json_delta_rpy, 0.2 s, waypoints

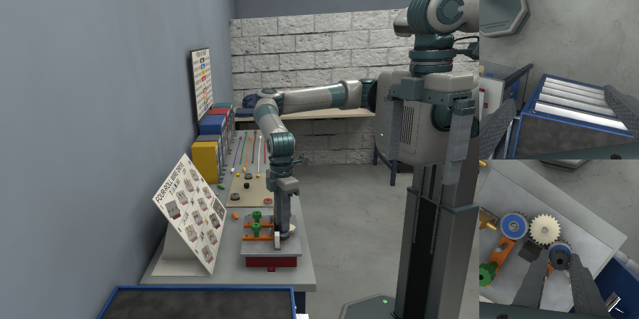R 598 76 127, 0 0 -100, -6 100 0, 30. L 510 492 448, 0 0 -100, 0 100 0, 128. Base. Camera 994 969 684, -27 -91 -33, -95 30 -5

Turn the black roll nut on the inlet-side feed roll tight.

{"right": {"position": {"x": -0.4, "y": 0.0, "z": 0.1}, "rotation": {"roll": -0.1, "pitch": 0.1, "yaw": 0.0}, "grip": 0.00}, "left": {"position": {"x": -0.1, "y": 0.0, "z": 0.0}, "rotation": {"roll": 0.0, "pitch": -0.1, "yaw": 0.0}}, "base": {"forward": 0.1, "left": 0.1, "turn_left": 0.0}}
